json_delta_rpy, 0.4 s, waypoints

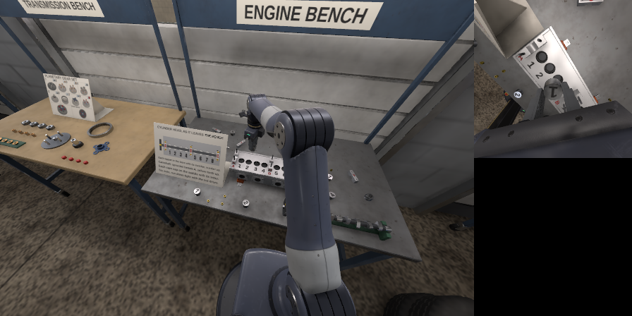R 588 236 231, -1 -1 -100, 95 -30 0, 34. Base. Head 14 48. Camera 18 174 777, 64 16 -75, 25 -97 0

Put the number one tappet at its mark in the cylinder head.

{"arm": {"position": {"x": -3.8, "y": 55.8, "z": -70.0}, "rotation": {"roll": 0.3, "pitch": -0.1, "yaw": 16.6}, "grip": 0.00}, "base": {"forward": -0.1, "left": 0.0, "turn_left": 0.0}}
